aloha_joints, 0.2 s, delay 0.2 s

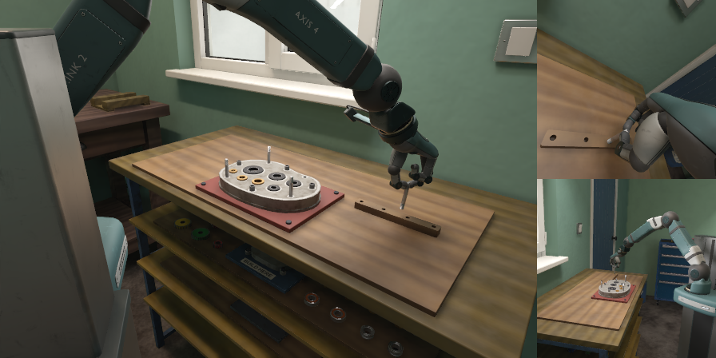R joints 87 33 92 19 0, 109 -641 85, 0 0 -100, 6 -100 0, 0, tips 18 35 106, 19 54 108, 7 45 65. Torso joints 552. Base. Camera -421 -224 385, 88 -22 -41, -24 -97 1
[1.517, 0.569, 1.598, 0.328, -0.004, 0.00, 0.018, 0.035, 0.106, 0.019, 0.054, 0.108, 0.007, 0.045, 0.065, 0.552, 0.000, 0.000, 0.000]

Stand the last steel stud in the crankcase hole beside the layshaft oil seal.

[1.401, 0.424, 1.774, 0.302, 0.002, 0.00, 0.018, 0.038, 0.105, 0.020, 0.050, 0.106, 0.007, 0.045, 0.065, 0.552, 0.000, 0.000, 0.000]
